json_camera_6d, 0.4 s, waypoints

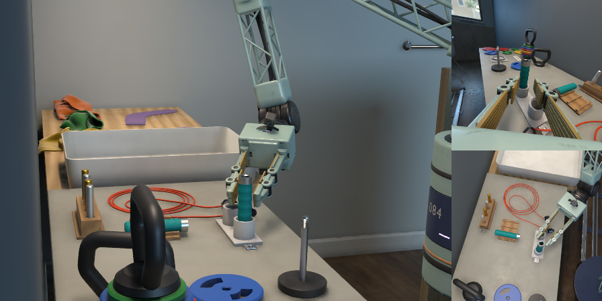R 43 89 1411, -27 49 -83, -96 -7 27, 42. Camera 494, 2 -97 -23
{"arm": {"position": [0.043, 0.089, 1.411], "rotation": [-0.076, -0.869, -0.489, -0.960, -0.070, 0.273], "gripper": 0.042}}

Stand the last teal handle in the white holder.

{"arm": {"position": [0.011, 0.072, 1.425], "rotation": [-0.214, -0.756, -0.618, -0.893, -0.105, 0.438], "gripper": 0.042}}
